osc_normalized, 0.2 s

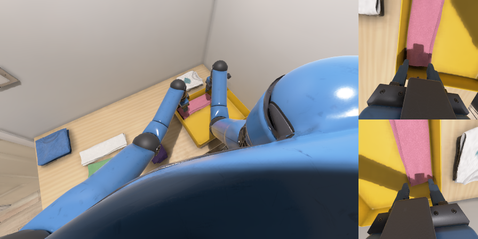R 507 -458 93, 4 0 -100, 100 9 4, 52. L 491 -248 92, 5 -17 -98, -99 -10 -4, 49. Base. Camera 86 -27 831, 40 -19 -89, -43 -90 0

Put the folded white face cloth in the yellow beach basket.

[-0.010, 0.039, 0.112, 0.011, -0.038, 0.000, -0.10, -0.011, 0.038, 0.112, 0.009, -0.037, 0.000, -0.04, 0.000, 0.000, 0.000]
